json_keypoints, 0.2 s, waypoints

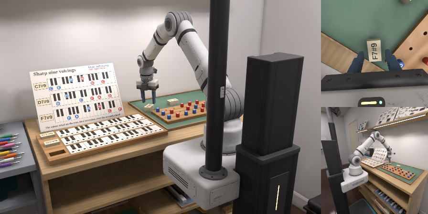R 690 -9 64, 6 -8 -99, -77 -63 1, 50. Base. Camera -757 701 586, 83 -45 -33, -48 -88 -2
{"arm": {"points": [683.1, 1.2, 183.8, 717.2, 13.1, 64.2, 663.3, -31.2, 64.7]}, "base": [0.0, 0.0, 0.000]}

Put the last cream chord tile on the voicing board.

{"arm": {"points": [692.1, -9.7, 182.3, 718.3, 12.6, 62.2, 664.5, -31.7, 62.5]}, "base": [0.0, -0.1, -0.001]}
